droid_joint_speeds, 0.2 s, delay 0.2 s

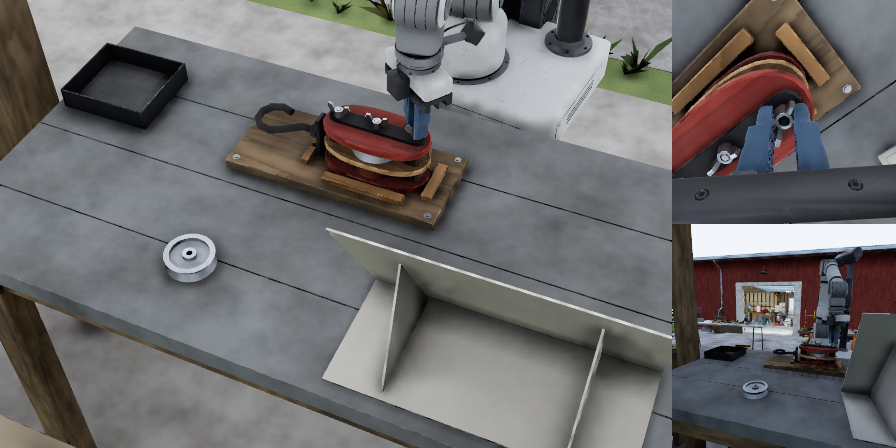R joints -15 3 121 0 56 -136, 434 98 954, 0 0 -100, 48 88 0, 14. Torso joints 387. Base. Camera 1413 615 1932, -56 -39 -73, -53 84 -4

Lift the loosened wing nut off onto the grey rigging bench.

[-0.02, -0.05, -0.15, 0.00, 0.21, 0.10, 0.94, 0.000, 0.000, 0.000, 0.00]
